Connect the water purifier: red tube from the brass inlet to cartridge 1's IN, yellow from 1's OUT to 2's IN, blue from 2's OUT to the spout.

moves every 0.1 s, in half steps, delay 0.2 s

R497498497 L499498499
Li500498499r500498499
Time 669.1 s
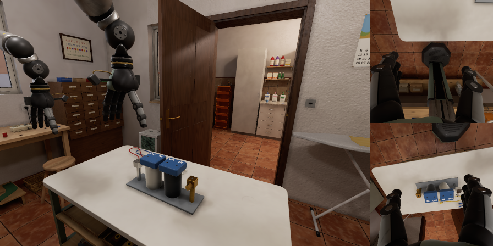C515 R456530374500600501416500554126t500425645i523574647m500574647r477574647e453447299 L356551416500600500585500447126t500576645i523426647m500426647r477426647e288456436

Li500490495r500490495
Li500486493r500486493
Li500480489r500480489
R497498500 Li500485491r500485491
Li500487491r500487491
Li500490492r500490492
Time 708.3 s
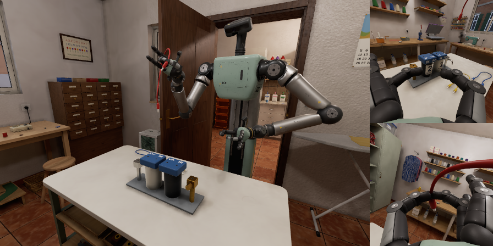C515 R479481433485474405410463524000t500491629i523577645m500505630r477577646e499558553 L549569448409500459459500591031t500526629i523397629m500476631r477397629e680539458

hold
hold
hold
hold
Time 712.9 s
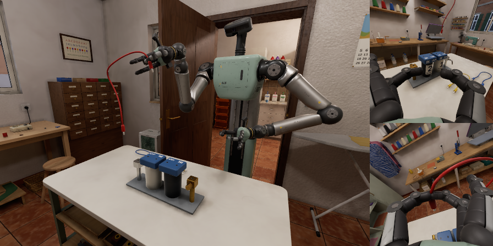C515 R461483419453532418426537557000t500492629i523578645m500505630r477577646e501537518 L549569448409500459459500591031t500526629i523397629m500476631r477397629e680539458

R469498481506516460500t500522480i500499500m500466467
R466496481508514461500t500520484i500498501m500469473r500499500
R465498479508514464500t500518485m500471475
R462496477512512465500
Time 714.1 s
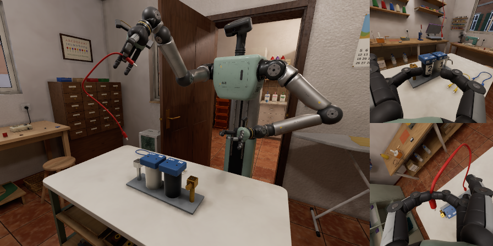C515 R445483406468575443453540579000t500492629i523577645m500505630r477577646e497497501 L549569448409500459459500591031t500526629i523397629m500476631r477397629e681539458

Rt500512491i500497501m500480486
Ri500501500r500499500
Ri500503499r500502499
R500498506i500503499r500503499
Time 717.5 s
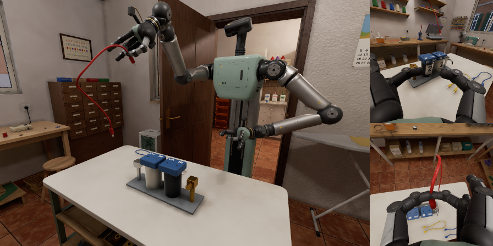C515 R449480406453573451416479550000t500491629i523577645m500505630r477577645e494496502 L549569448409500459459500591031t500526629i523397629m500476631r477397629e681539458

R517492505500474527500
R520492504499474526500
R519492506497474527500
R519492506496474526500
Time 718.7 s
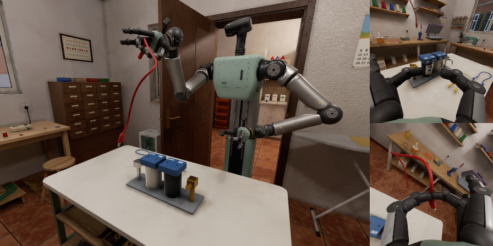C515 R462476408459535416424436511000t500492629i523578645m500505630r477577646e495524512 L549569448409500459459500591031t500526629i523397629m500476631r477397629e680539458

R523498526475480507500e525552523
R522500530473482503500r500501500
R522502536473484497500
R522506538473484495500t500523480i500499500m500466467
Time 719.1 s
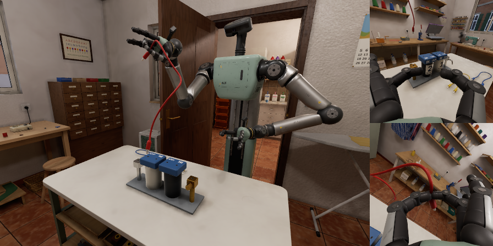C515 R467476412471517406425434511000t500492629i523578645m500505630r477577645e500536517 L549569448409500459459500591031t500526629i523397629m500476631r477397629e680539458

R522508541471486490500t500521482m500469471r500499501
R520508544469488486500r500499500
R520508547469490483500i500499500
R519510548471492482500t500518485i500498501m500472476r500498501
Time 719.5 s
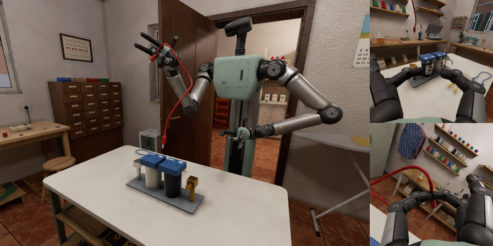C515 R472477420481498402420443517000t500492629i523577645m500505630r477577646e510547523 L549569448409500459459500591031t500526629i523397629m500476631r477397629e680539458

R520512550471492482500t500515489i500497501m500476482r500497501e540546546
R519512548472492483500t500512491m500480486r500498501e526544555
R512510538479494487500i500499500r500499500e522532541
R507504525487496491500i500502499r500502499e521518521
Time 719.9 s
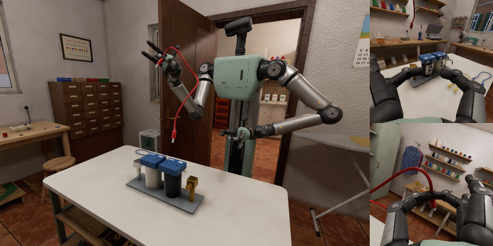C515 R476480430485479403412458522000t500491629i523574646m500505631r477575646e519557533 L549569448409500459459500591031t500526629i523397629m500476631r477397629e680539458

R502500513
R502498504497500497500
hold
hold
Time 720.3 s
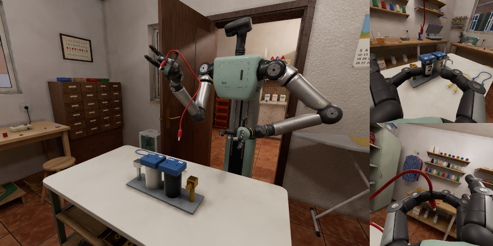C515 R477480433485474404410464524000t500491629i523576646m500505631r477576646e522559536 L549569448409500459459500591031t500526629i523397629m500476631r477397629e680539458

hold
hold
hold
hold
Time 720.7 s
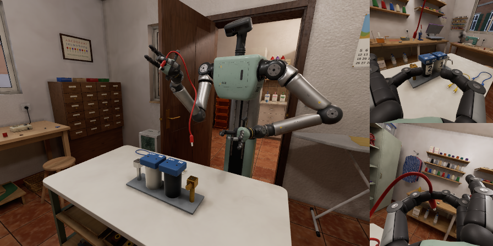C515 R477480433485474405410464524000t500491629i523576645m500505631r477576645e522559536 L549569448409500459459500591031t500526629i523397629m500476631r477397629e680539458

hold
hold
hold
hold
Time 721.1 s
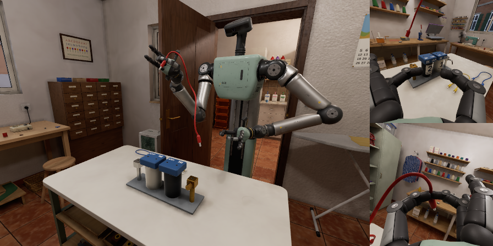C515 R477480433485474405410464524000t500491629i523576645m500505631r477576645e522559536 L549569448409500459459500591031t500526629i523397629m500476631r477397629e680539458

hold
hold
hold
hold
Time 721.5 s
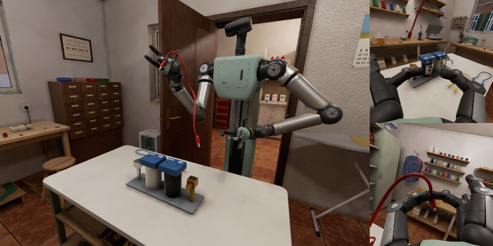C515 R477480433485474405410464524000t500491629i523576645m500505631r477576645e522559536 L549569448409500459459500591031t500526629i523397629m500476631r477397629e680539458

hold
hold
hold
hold
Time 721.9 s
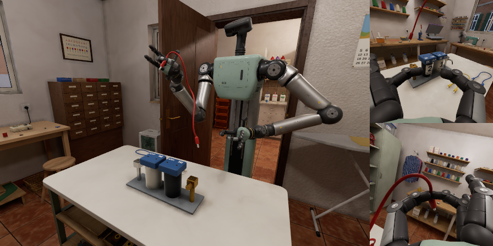C515 R477480433485474405410464524000t500491629i523576645m500505631r477576645e522559536 L549569448409500459459500591031t500526629i523397629m500476631r477397629e680539458

hold
hold
hold
hold
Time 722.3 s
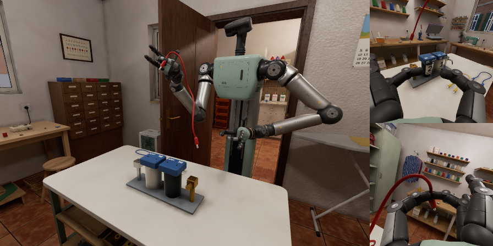C515 R477480433485474405410464524000t500491629i523576645m500505631r477576645e522559536 L549569448409500459459500591031t500526629i523397629m500476631r477397629e680539458

hold
hold
hold
hold
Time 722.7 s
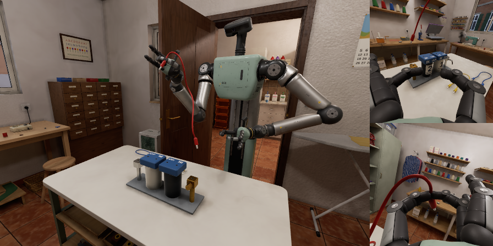C515 R477480433485474405410464524000t500491629i523576645m500505631r477576645e522559536 L549569448409500459459500591031t500526629i523397629m500476631r477397629e680539458

hold
hold
hold
hold
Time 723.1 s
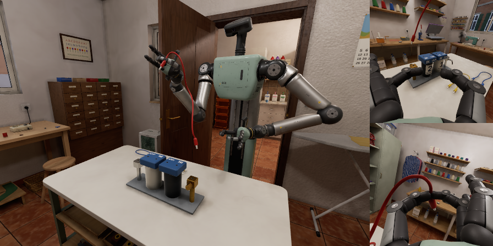C515 R477480433485474405410464524000t500491629i523576645m500505631r477576645e522559536 L549569448409500459459500591031t500526629i523397629m500476631r477397629e680539458

hold
hold
hold
hold
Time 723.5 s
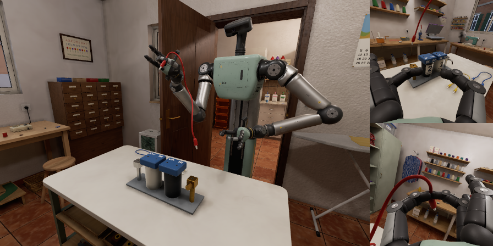C515 R477480433485474405410464524000t500491629i523576645m500505631r477576645e522559536 L549569448409500459459500591031t500526629i523397629m500476631r477397629e680539458

hold
hold
hold
hold
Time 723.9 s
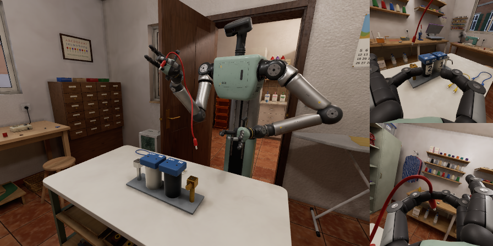C515 R477480433485474405410464524000t500491629i523576645m500505631r477576645e522559536 L549569448409500459459500591031t500526629i523397629m500476631r477397629e680539458

hold
hold
hold
hold
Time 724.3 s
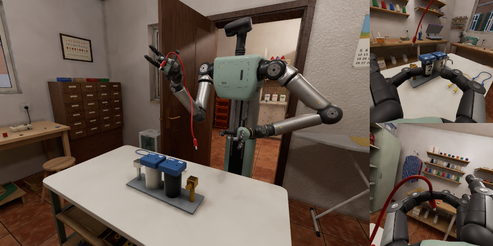C515 R477480433485474405410464524000t500491629i523576645m500505631r477576645e522559536 L549569448409500459459500591031t500526629i523397629m500476631r477397629e680539458

hold
hold
hold
hold
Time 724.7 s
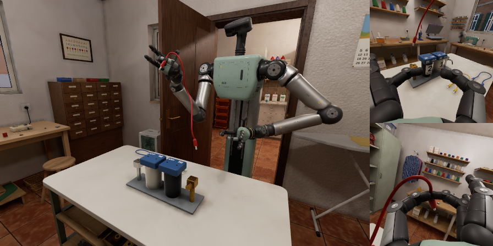C515 R477480433485474405410464524000t500491629i523576645m500505631r477576645e522559536 L549569448409500459459500591031t500526629i523397629m500476631r477397629e680539458

hold
hold
L485494487499500499500t500497500m500503500
L470488468497500497500t500497499i500501501m500505498r500501501
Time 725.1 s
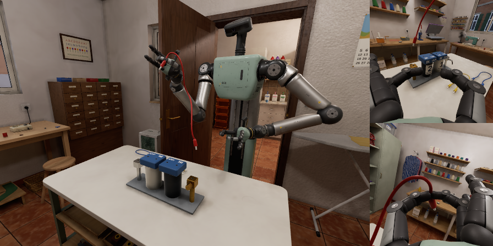C515 R477480433485474405410464524000t500491629i523576645m500505631r477576645e522559536 L549569448409500459459500591031t500526629i523397629m500476631r477397629e680539458

L451482446496500496500t500488495i500504503m500518491r500504503
L439478433496500496500t500498500i500500501m500501500r500500501
L435474426496500496500t500493497i500502502m500510496r500502502e454502459
L435474429494500495500t500503502i500498498m500492504r500498498
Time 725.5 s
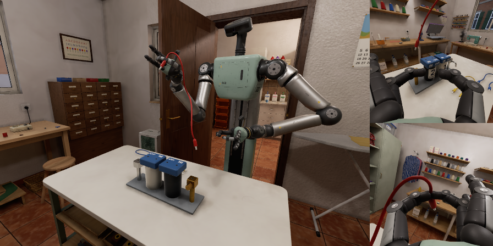C515 R477480433485474405410464524000t500491629i523576645m500505631r477576645e522559536 L539566437409501459459503591014t500519627i523400631m500487626r477400631e675540453

R500498506 L433472425494500495500i500499499m500494503r500499499
L438476429495500493500t500504502
L448478444496500496500
L464484460496500496500
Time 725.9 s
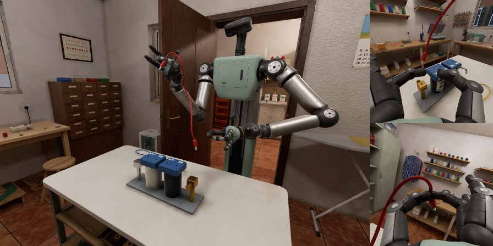C515 R477480433485474405410464524000t500491629i523576645m500505631r477576645e522559536 L525561420409503459459508591022t500521629i523398629m500481630r477398629e664541445

L482492481
hold
L502498504
hold
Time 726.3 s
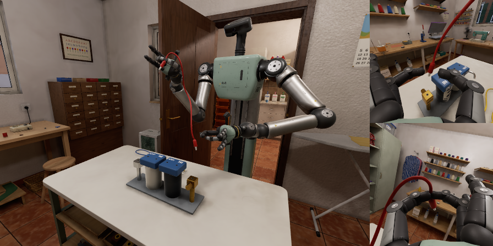C515 R477481433485474405410464524000t500491629i523576645m500505631r477576645e522559536 L520559414409504459460511591024t500522629i523398629m500480631r477398629e660541443

L500498503
L493498499
L484498497e481502494
L476500494e474506493
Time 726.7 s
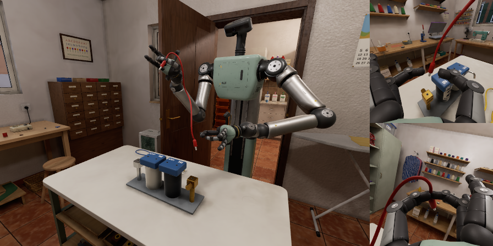C515 R477480433485474405410464524000t500491629i523576645m500505631r477576645e522559536 L519559414409504459460511591024t500522629i523398629m500480631r477398629e660541443

L471500493e470510495
L468498491e466512496
L468498491500500503500e467510498
L475498492
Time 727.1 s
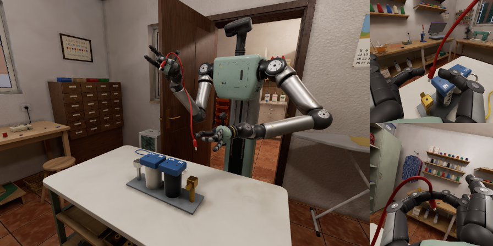C515 R477481433485474405410464524000t500491629i523576645m500505631r477576645e522559536 L513559411409504459460511591024t500522629i523398629m500480631r477398629e654542442

L483500495
hold
hold
L500496503
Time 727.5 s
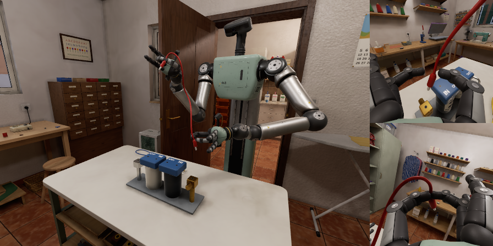C515 R477481433485474405410464524000t500491629i523576645m500505631r477576645e522559536 L509559409409503459459510591024t500522629i523398629m500480631r477398629e650544441

hold
L499498504t500497500m500502500
L498502506t500493500m500505500
L498504506t500494500
L499504507m500505500
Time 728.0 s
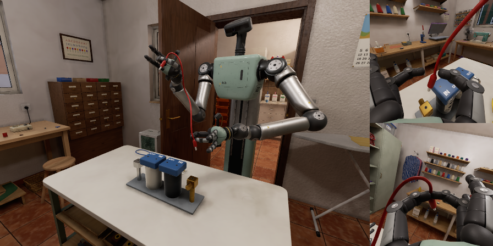C515 R477481433485474405410464524000t500491629i523576645m500505631r477576645e522559536 L509559410409503459459510591023t500521629i523398629m500480631r477398629e650544441

L499502507t500497500m500505500
Lm500505500
Lt500497500m500505500
Lt500496500m500505500
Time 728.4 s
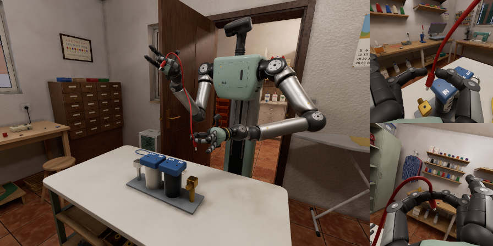C515 R477480433485474405410464524000t500491629i523576645m500505631r477576645e522559536 L508560410409503459459510591011t500516629i523398629m500486631r477398629e649544442

Lt500496500m500505500
Lt500496500m500505500
Lt500497497m500507496r500500501
Lt500489492i500504504m500517488r500504504
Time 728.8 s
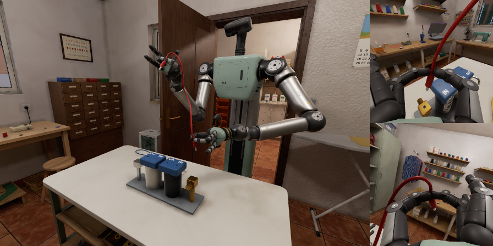C515 R477480433485474405410464524000t500491629i523576645m500505631r477576645e522559536 L508560410409503459459510591004t500513630i523398629m500491631r477398629e649544442

Lt500486490i500506505m500521484r500506505
Li500506505m500519486r500508506
Lt500488493i500506505m500518488r500507505
Li500506505r500507505
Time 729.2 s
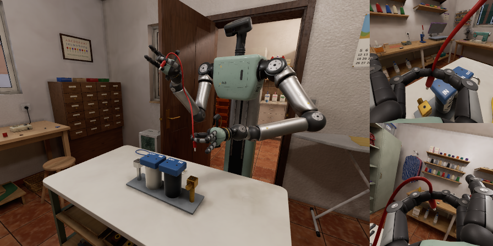C515 R477480433485474405410464524000t500491629i523576645m500505631r477576645e522559536 L508560410409503459459510591000t500511628i523402633m500494629r477402633e649544442

Li500507505r500507504
Li500507505r500507504
Lr500507504
Li500504503r500507504
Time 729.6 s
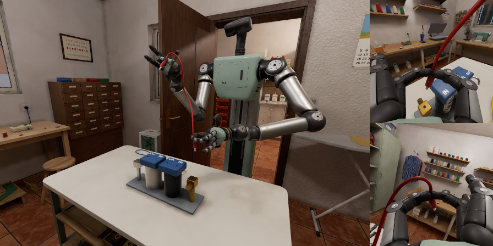C515 R477480433485474405410464524000t500491630i523576645m500505631r477576645e522559536 L508560410409503459459510591000t500510628i523409638m500494630r477411639e649544442

Li500503501r500506503
Li500501500r500506503
Lr500505503
Li500504502
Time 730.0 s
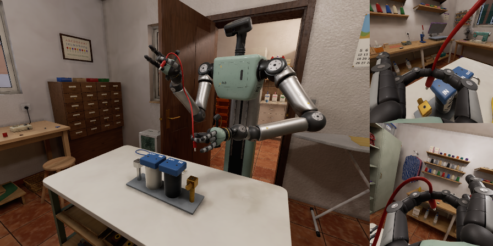C515 R477480433485474405410464524000t500491630i523576645m500505631r477576645e522559536 L508560410409503459459510591000t500510628i523414642m500494630r477418643e649544442

Li500506503
hold
Li500504502
Li500504502
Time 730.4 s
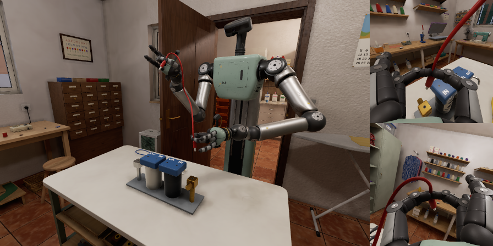C515 R477480433485474405410464524000t500491630i523576645m500505631r477576645e522559536 L508560410409503459459510591000t500510628i523417643m500494630r477422645e649544442

hold
hold
hold
hold
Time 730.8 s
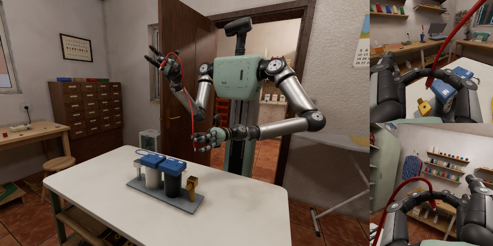C515 R477480433485474405410464524000t500491630i523576645m500505631r477576645e522559536 L508560410409503459459510591000t500510628i523422645m500494630r477422645e649544442

hold
hold
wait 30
R499520501503500500500 L500504500
R497546497505498497500 L501510499
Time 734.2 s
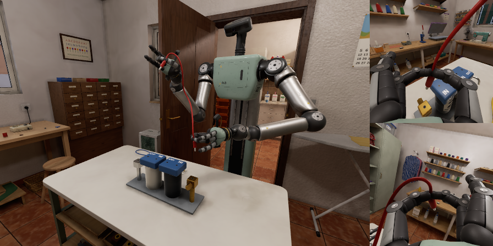C515 R477480433485474405410464524000t500491630i523576645m500505630r477576645e522559536 L508560410409503459459510591000t500510628i523422645m500494630r477422645e649544442

R494572495515498492500 L503516497503500500500
R491586495523498489500 L507520495504500501500
R491588495528498487500 L508522494504500501500
R491582495529498488500 L509522492506500502500
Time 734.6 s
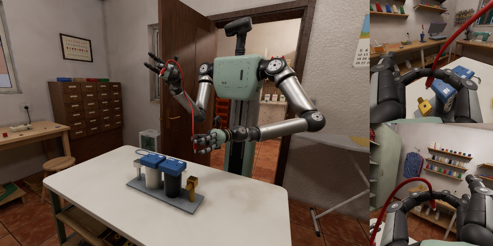C515 R476493432485483403408466520000t500491630i523576645m500505630r477576645e523562540 L509563409409503459459509591000t500510628i523422645m500494630r477422645e649545443

R493576496529498488500t500515489i500502500m500479484r500502500 L509522492506500502500
R491576498529500488500t500513491m500480486r500501500 L510522495506500502500
R491578498528500487500i500501500 L510522495506500502500
R493586496529500485500t500513490 L507522495506500502500
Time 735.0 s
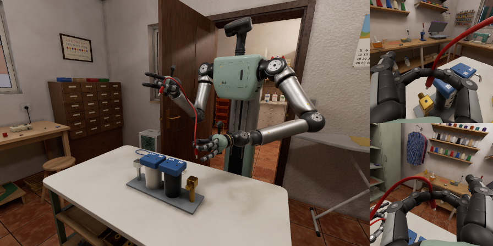C515 R475511430486505401405471512000t500491630i523578645m500505630r477578645e520562543 L511568407409503459459504591000t500510628i523422645m500494630r477422645e650546444

R494596495526500486500 L505524494506500502500
R493602493518502486500t500515489m500479484 L500524494504500501500
R493606493506502487500t500513490m500480486 L497524495504500501500e486504498
R493606493495502488500 L496522496
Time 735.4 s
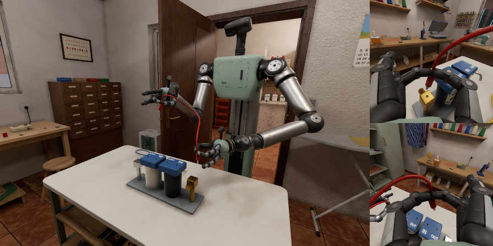C515 R473532429488526404402479507000t500491630i523578645m500505631r477577645e519563546 L512574405409503459459499591000t500510628i523422645m500494629r477422645e650548445

R492602491482502490500 L494522495503500503500t500488492
R492596491474502493500 L491520495
R493594486470500495500t500515489m500479484 L490520496503500500500
R493586483471500493500i500499500 L490520496
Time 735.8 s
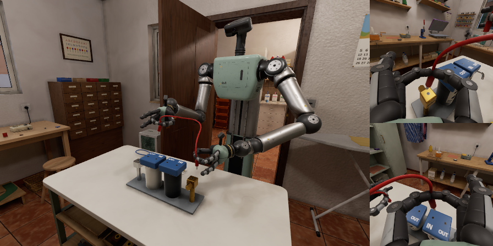C515 R471555426489520403401488509000t500491630i523578645m500505631r477577645e527567552 L511579404408503460460496591000t500510628i523422645m500494629r477422645e646549446

R495566485481502494500t500513490m500480486 L491516498
R498538487491502498500 L493508499
R501514493i500501500
hold
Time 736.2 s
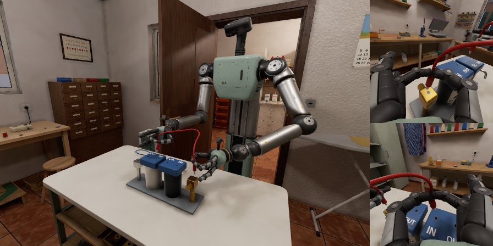C515 R470572422489504401401494511000t500491630i523577646m500505631r477577645e528567551 L509584403409504460460496591000t500510628i523422645m500494629r477422645e643551447

R502496504
hold
hold
hold
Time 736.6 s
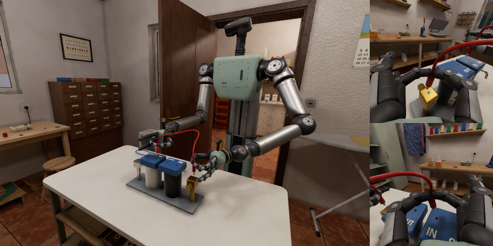C515 R470573422489503401401494511000t500491630i523578645m500505630r477577645e528567551 L509584403409504460460496591000t500510628i523422645m500494629r477422645e643551447

hold
hold
hold
hold
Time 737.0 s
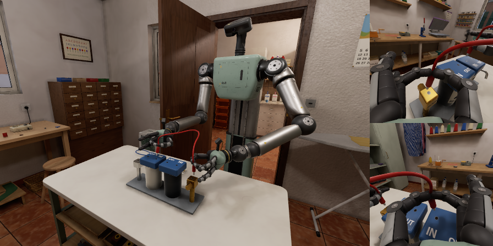C515 R470573422489504401401494511000t500491630i523578645m500505630r477577645e528567551 L509584402409504460460496591000t500510628i523422645m500494629r477422645e643551447

hold
hold
hold
hold
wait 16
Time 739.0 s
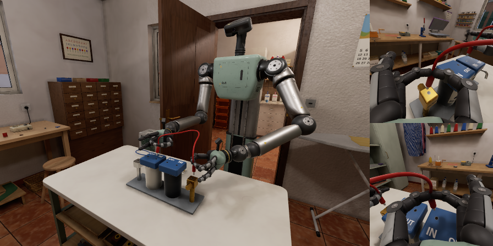C515 R470573422489504401401494511000t500491630i523578645m500505630r477577645e528567551 L509584403409504460460496591000t500510629i523422645m500494629r477422645e643551447

hold
hold
hold
hold
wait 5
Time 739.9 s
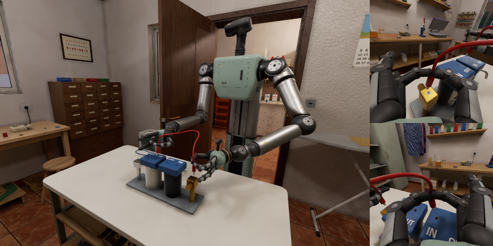C515 R470573422489504401401494511000t500491630i523578645m500505630r477577645e528567551 L509584402409504460460496591000t500510628i523422645m500494629r477422645e643551447

hold
hold
hold
hold
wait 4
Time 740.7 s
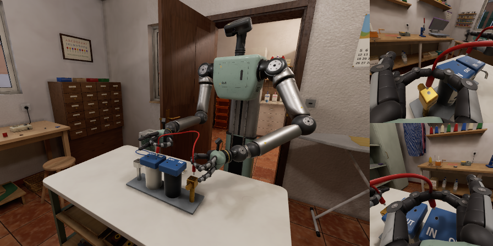C515 R470573422489504401401494511000t500491630i523578645m500505630r477577645e528567551 L509584402409504460460496591000t500510628i523422645m500494630r477422645e643551447

hold
hold
hold
hold
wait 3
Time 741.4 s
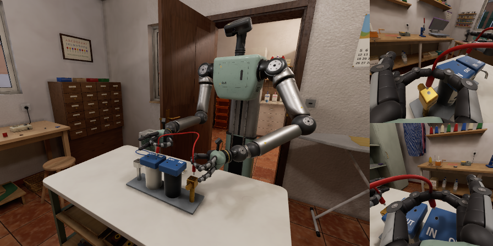C515 R470573422489504401401494511000t500491630i523578645m500505631r477577645e528567551 L509584402409504460460496591000t500510628i523422645m500494630r477422645e643551447

hold
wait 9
R500476503501502493500 L498488506500502500500
R499452504502504486500 L492476512500506500500
R502426504504506480500 L484464518499510501500
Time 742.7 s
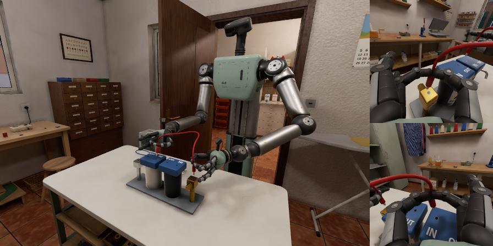C515 R470571422488504401401496512000t500491630i523578645m500505631r477577645e529567551 L508583403408504460460496592000t500510629i523422645m500494629r477422645e644550446

R507408504505508473500e513498488 L476460524499514501500
R512404505505512470500e498498496 L468464527499516501500
R515406508505512467500e493498496 L461468529499518501500
R517412507504512469500e487496491 L458474529499518499500m500519488
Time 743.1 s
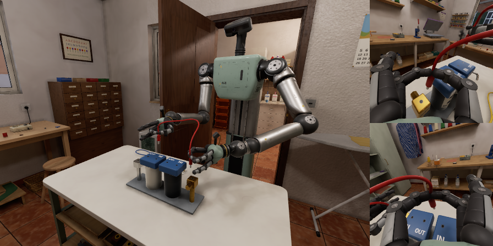C515 R471553422483511402403514518000t500491630i523578645m500505631r477577645e531566549 L503575407405503469469496595000t500510629i523422645m500494629r477422645e643548443

R519412506504514469500t500515489m500478484e490492481 L458476527497518500500
R522412506504514469500t500514490m500480486e484490475 L458480527499520501500
R526410507504514469500e474488475 L459482528499520501500
R527408508502514470500t500515489m500478484e475482465 L458484527499518501500
